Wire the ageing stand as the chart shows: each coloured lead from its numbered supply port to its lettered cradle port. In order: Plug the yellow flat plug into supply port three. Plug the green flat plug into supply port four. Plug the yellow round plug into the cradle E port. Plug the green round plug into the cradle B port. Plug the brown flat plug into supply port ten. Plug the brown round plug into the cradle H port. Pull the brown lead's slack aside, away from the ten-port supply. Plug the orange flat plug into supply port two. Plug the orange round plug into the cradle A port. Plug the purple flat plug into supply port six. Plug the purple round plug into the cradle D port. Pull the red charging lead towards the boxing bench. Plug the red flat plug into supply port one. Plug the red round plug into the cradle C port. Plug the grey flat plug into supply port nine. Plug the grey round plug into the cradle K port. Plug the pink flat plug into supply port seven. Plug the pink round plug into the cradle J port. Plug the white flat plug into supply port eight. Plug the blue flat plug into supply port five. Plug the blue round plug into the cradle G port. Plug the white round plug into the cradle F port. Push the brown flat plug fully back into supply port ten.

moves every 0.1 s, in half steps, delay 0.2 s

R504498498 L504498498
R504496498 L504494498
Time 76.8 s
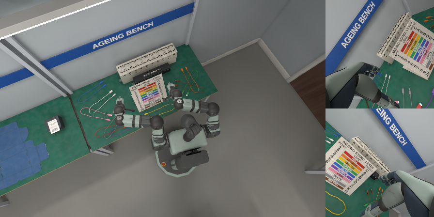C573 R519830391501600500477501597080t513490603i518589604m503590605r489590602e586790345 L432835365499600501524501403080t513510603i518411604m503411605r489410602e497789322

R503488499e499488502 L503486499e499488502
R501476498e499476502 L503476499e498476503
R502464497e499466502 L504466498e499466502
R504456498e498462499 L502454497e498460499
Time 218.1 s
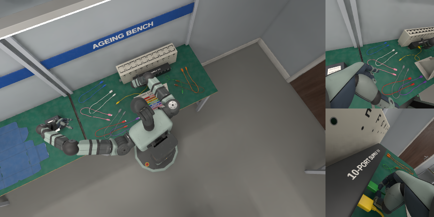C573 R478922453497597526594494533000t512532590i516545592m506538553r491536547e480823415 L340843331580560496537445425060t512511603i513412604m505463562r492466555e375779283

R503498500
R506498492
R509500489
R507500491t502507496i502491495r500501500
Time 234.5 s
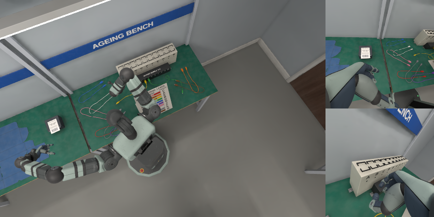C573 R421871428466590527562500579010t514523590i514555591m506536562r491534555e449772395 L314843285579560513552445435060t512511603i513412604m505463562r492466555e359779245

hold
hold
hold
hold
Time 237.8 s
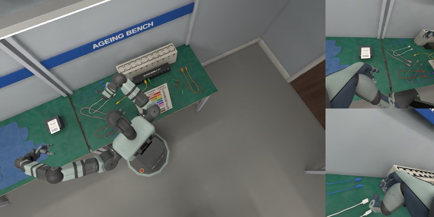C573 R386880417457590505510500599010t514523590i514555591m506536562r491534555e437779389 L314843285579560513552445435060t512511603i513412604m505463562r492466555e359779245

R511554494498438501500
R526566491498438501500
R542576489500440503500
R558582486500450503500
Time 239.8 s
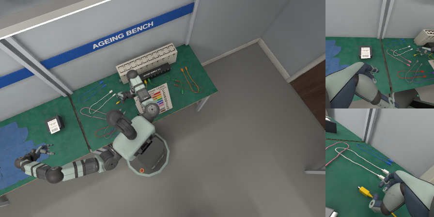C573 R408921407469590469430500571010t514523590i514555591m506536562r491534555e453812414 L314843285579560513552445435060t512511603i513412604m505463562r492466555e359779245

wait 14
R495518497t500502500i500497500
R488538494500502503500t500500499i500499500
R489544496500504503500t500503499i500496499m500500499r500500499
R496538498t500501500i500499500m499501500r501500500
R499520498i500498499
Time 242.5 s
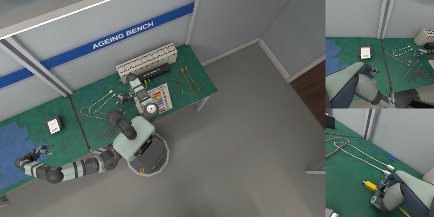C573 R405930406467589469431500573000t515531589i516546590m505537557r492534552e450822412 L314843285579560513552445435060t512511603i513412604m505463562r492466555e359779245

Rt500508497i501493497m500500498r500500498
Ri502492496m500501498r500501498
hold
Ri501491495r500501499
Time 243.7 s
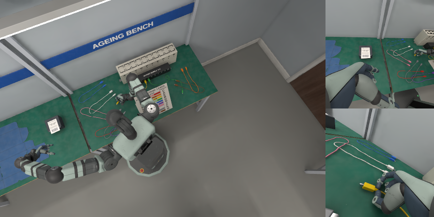C573 R405930406468589469431500573000t513532590i519546592m505538552r492536547e450822412 L314843285579560513552445435060t512511603i513412604m505463562r492466555e359779245

R478472489499506498500
R469446487497514497500
R466424489496526495500
R482420500492542494500t500507497i501494498
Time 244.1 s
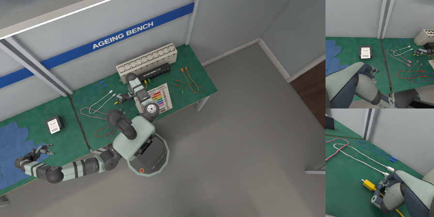C573 R403928405467590470433501574000t516532590i517545591m505538552r491536546e449819412 L314843285579560513552445435060t512511603i513412604m505463562r492466555e359779245

R503428513488554492500
R511452517492540494500i501494497
R508482509497516497500t500509496i501493496
hold
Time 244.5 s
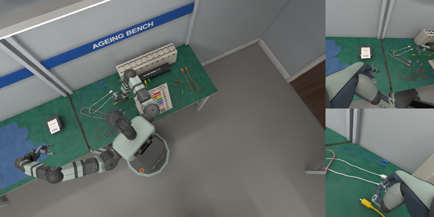C573 R398912405463590475458508590000t516534589i516542590m505538552r491536546e450802411 L314843285579560513552445435060t512511603i513412604m505463562r492466555e359779245

Ri501493496
R503500500t500504498i500497498m500501499r500501499
Rt500500499i499500500m500501500r501500500
R503498500m500500502r501499502
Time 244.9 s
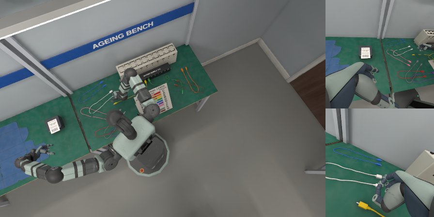C573 R399910406463590476464510593000t515535590i517542590m505538552r491536546e451800411 L314843285579560513552445435060t512511603i513412604m505463562r492466555e359779245

Rm500499504r500498503
Rt500500499i500501500r500499503
Rt499496501i499506501m500499504r500499504
Rt500491502i499511501m500499506r500498505
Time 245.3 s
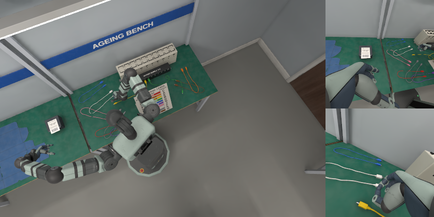C573 R399910406463590476464510593000t515533590i516543591m505537555r491535548e451800411 L314843285579560513552445435060t512511603i513412604m505463562r492466555e359779245

Rt500490502i498511501m500499506r500499506
Rt500493501
Rt500497500i499503500
Rt500499499
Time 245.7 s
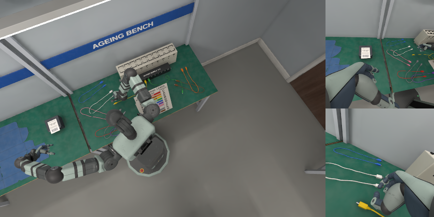C573 R399910406463590476464510593005t514526591i515553592m505536560r492534553e451800411 L314843285579560513552445435060t512511603i513412604m505463562r492466555e359779245

hold
R505490496
R506472492
R508462488
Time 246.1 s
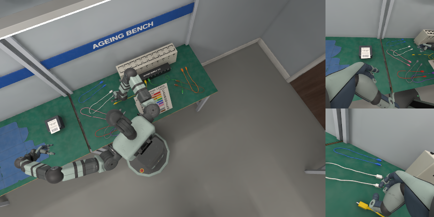C573 R399909406463590476464510593010t514523590i514556592m505536562r492534556e451800411 L314843285579560513552445435060t512511603i513412604m505463562r492466555e359779245

R512468483
R511480486
R505490493
hold
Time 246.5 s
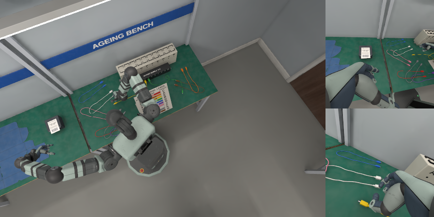C573 R401902403463590477464510593010t514523590i514556592m505536562r492534556e452794410 L314843285579560513552445435060t512511603i513412604m505463562r492466555e359779245

hold
R503500500
hold
hold
R504500499
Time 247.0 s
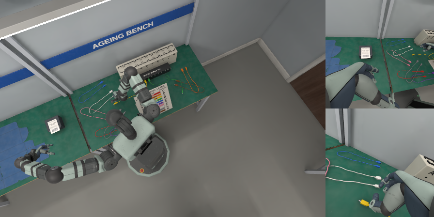C573 R401902403463590477464510593010t514523590i514556592m505536562r492534556e452794410 L314843285579560513552445435060t512511603i513412604m505463562r492466555e359779245

hold
hold
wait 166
B499499505
B496495518
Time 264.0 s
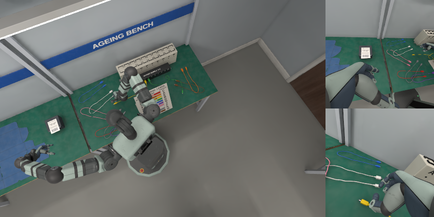C573 R401902403463590477464510593010t514523590i514556592m505536562r492534556e452794410 L314843285579560513552445435060t512511603i513412604m505463562r492466555e359779245

B493490535
B491485549
B489483557
B489483559
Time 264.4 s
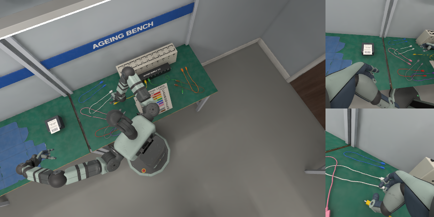C573 R396902398465590474457510590010t514523590i514556592m505536562r492534556e448794410 L318844275578560519557445439060t512511603i513412604m505463562r492466555e365779240

B490485554
B492488542
B495493525
hold
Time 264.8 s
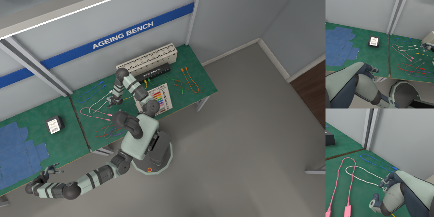C573 R388902387470590468442510581010t514523590i514556592m505536562r492534556e435794407 L334843251573560533567445450060t512511603i513412604m505463562r492466555e388779224

R501500502
hold
hold
hold
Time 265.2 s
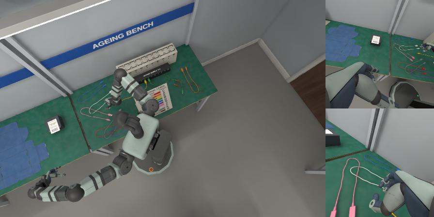C573 R387902386471590467441510580010t514523590i514556592m505536562r492534556e434794406 L335844249573560534568445451060t512511603i513412604m505463562r492466555e389779223

hold
hold
hold
hold
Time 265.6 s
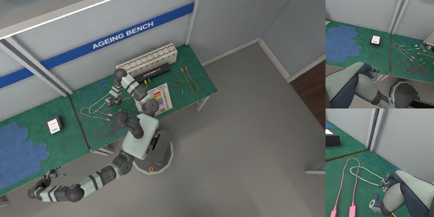C573 R387902386471590467441510580010t514523590i514556592m505536562r492534556e434794407 L335843249573560534568445451060t512511603i513412604m505463562r492466555e390779223

hold
hold
hold
hold
hold
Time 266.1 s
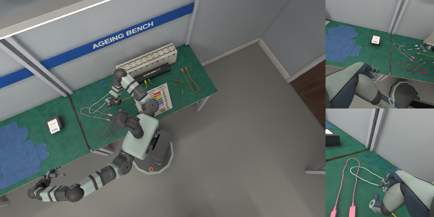C573 R387902386471590467441510580010t514523590i514556592m505536562r492534556e434794407 L335843249573560534568445451060t512511603i513412604m505463562r492466555e389779223

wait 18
R519510518501504502500
R535524535504506505500
R550538550507508506500
R557546560507510506500
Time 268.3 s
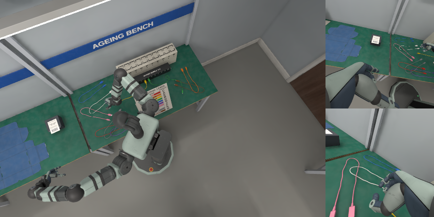C573 R389904388469590469442508581010t514523590i514556592m505536562r492534556e436796409 L335843249573560534568445451060t512511603i513412604m505463562r492466555e389779223

R555552557507510506500
R548554549505510507500
R534548533503506503500
R520536520503502501500
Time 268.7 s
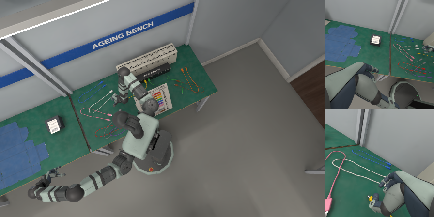C573 R399913399465590475447502585010t514523590i514556592m505536562r492534556e439804414 L335843249573560534568445451060t512511603i513412604m505463562r492466555e389779223

R509520507
hold
hold
hold
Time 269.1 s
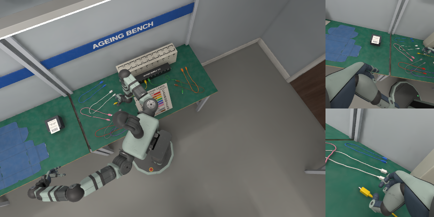C573 R404921404463590478449500586010t514523590i514556592m505536562r492534556e438812414 L335843249573560534568445451060t512511603i513412604m505463562r492466555e389779223

hold
hold
R501498502
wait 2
R502500499
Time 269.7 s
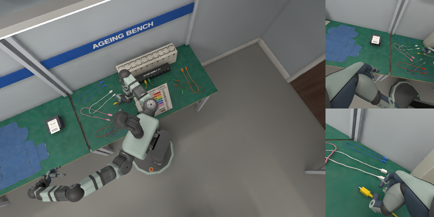C573 R404921404463590478449500586010t514523590i514556592m505536562r492534556e438811414 L335843249573560534568445451060t512511603i513412604m505463562r492466555e389779223

hold
R503500501
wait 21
R496520502499502503500i500499499
R490538502499504503500t500502500i500498499
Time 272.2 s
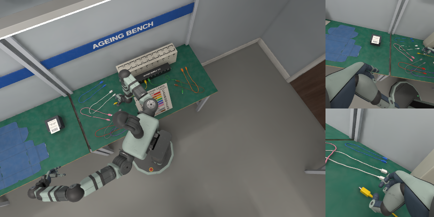C573 R404921404463590478449500586010t514523590i514556592m505536562r492534556e438812414 L335843249573560534568445451060t512511603i513412604m505463562r492466555e389779223

R493542503t501504499i501495498m500501499r500500498
R496536502t500501500i500499500m500501501r500499500
R500520500
Rm500500501r500500501
